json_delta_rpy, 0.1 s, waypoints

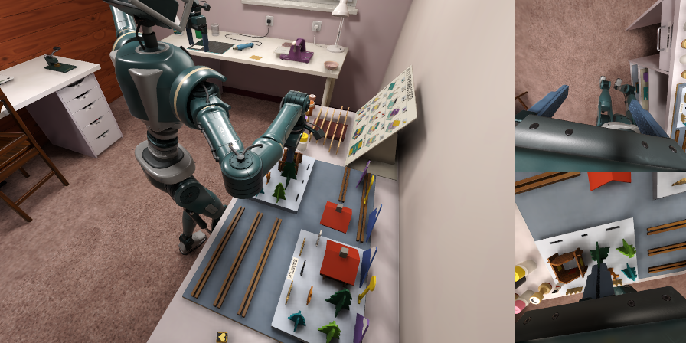R 226 -428 1026, 0 -1 -100, -90 -43 0, 2. L 338 244 1201, 0 0 -100, 0 -100 0, 110. Base. Camera -296 -812 1601, 49 51 -71, 73 -69 0

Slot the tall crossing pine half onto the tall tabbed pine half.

{"right": {"position": {"x": 0.1, "y": 0.0, "z": -4.8}, "rotation": {"roll": 0.2, "pitch": 0.0, "yaw": 0.0}, "grip": 0.00}, "left": {"position": {"x": 0.2, "y": -0.3, "z": 0.1}}, "base": {"forward": -0.4, "left": 0.1, "turn_left": 0.0}}
